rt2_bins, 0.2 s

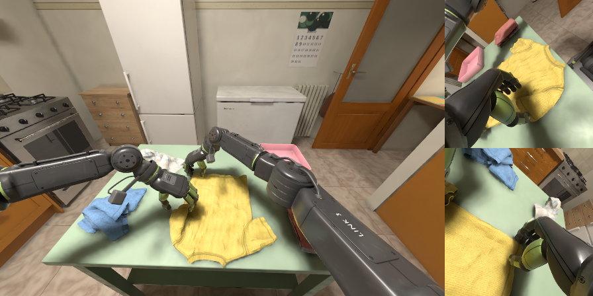R 578 132 829, 1 0 -100, 7 100 0, 33, tips 15 23 124, 21 71 125, 4 71 125, -12 71 121, -27 73 110. L 388 151 873, 0 0 -100, -3 100 0, 56, tips 15 -11 124, 21 -82 125, 4 -83 125, -13 -83 121, -28 -85 110. Base. Camera 111 4 1312, 81 2 -58, 2 -100 0

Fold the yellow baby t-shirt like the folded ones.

0 129 129 126 128 128 128 167 128 128 128 128 128 128 128 128 128 128 128 128 128 128 128 129 127 121 128 128 128 105 128 128 128 128 128 128 128 128 128 128 128 128 128 128 128 128 128 128
